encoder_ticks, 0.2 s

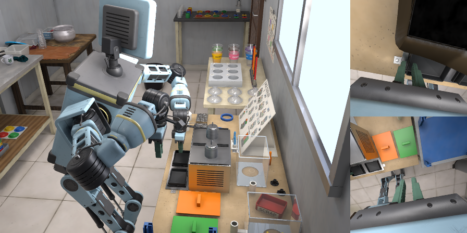R joints 134 73 -81 129 115 -108 62, 333 -321 383, 0 0 -100, 0 -100 0, 17. L joints 95 47 -108 124 61 -72 83, 343 192 35, 0 0 -100, 0 -100 0, 17. Torso joints 439. Base. Camera 545 -1314 1109, -13 86 -50, 99 13 -3
3576,2874,1126,3520,3351,817,2748,17,3128,2586,823,3464,2747,1223,2998,17,439,0,0,2048

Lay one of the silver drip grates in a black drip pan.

3579,2873,1128,3520,3353,816,2750,17,3182,2621,826,3510,2794,1203,2991,17,438,0,0,2048
